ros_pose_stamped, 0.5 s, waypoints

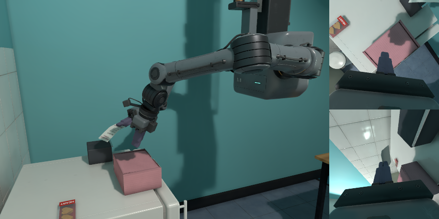R 654 -184 1027, 87 45 -21, -18 -10 -98, 0. L 626 67 1026, 30 -29 -91, -72 -70 -2, 0. Camera 782 931 1355, -29 -93 -22, -95 30 -2
right_pose: {position: {x: 0.6536, y: -0.1842, z: 1.0266}, orientation: {x: -0.666, y: 0.401, z: -0.327, w: 0.538}}
right_gripper: {position: 0.0003}
left_pose: {position: {x: 0.6262, y: 0.0673, z: 1.0260}, orientation: {x: 0.899, y: -0.382, z: 0.199, w: 0.076}}
left_gripper: {position: 0.0000}

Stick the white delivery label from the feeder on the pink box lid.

right_pose: {position: {x: 0.6396, y: -0.1100, z: 1.0308}, orientation: {x: -0.754, y: 0.197, z: -0.159, w: 0.606}}
right_gripper: {position: 0.0000}
left_pose: {position: {x: 0.6264, y: 0.0671, z: 1.0263}, orientation: {x: 0.899, y: -0.383, z: 0.199, w: 0.076}}
left_gripper: {position: 0.0002}
